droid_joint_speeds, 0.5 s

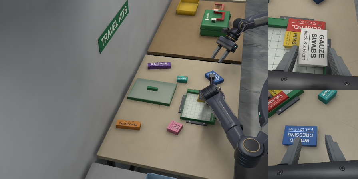R joints 92 57 93 123 122 -43 -29, 421 -251 101, 46 54 -70, 77 -64 0, 46. L joints 54 77 84 113 116 -60 -39, 419 58 66, -2 -70 -71, -100 1 1, 58. Torso joints 460. Base. Camera 398 1289 1117, 25 -73 -63, -96 -28 -6

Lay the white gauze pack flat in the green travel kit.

[0.00, 0.00, 0.00, 0.00, 0.00, 0.00, 0.00, 0.59, 0.02, 0.03, -0.05, 0.00, -0.04, 0.03, -0.03, 0.49, 0.000, 0.000, 0.000, 0.000]
